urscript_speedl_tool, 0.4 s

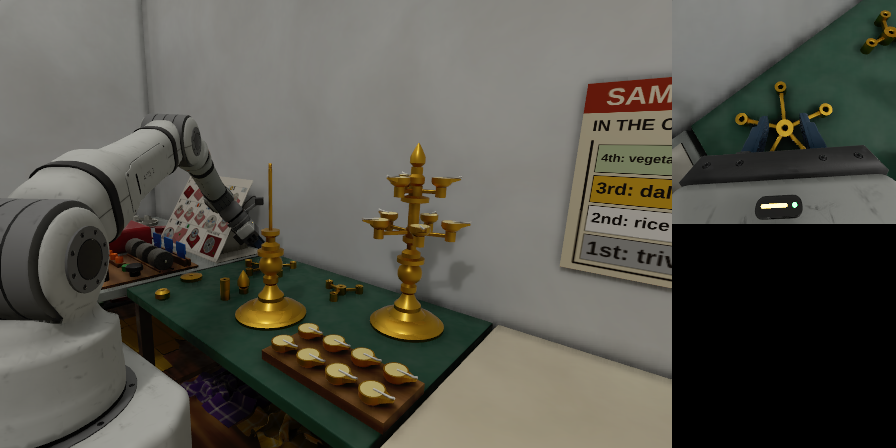R -201 316 1084, 63 77 14, 22 0 -97, 44. Camera 369, 1 20 98, 100 -3 0

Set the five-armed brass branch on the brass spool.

speedl(in_tool([-0.030, 0.000, 0.036, 0.00, 0.00, 0.00]), a=5)
rq_move(153)
